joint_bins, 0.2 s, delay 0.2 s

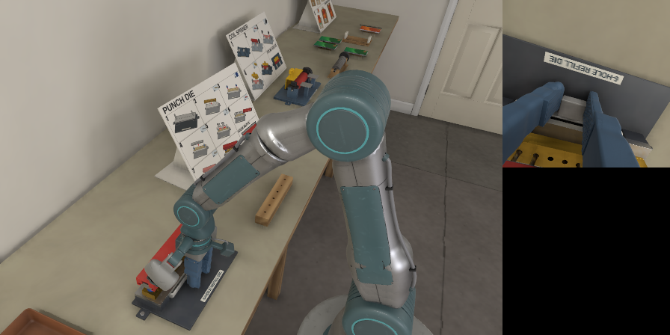R joints 0 14 129 1 34 0, 438 5 20, 5 1 -100, 0 100 1, 31. Torso joints 36. Base. Camera 117 530 820, 28 -75 -60, -92 -39 6

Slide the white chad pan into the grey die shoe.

128 129 127 127 129 130 1 128 128 128 128
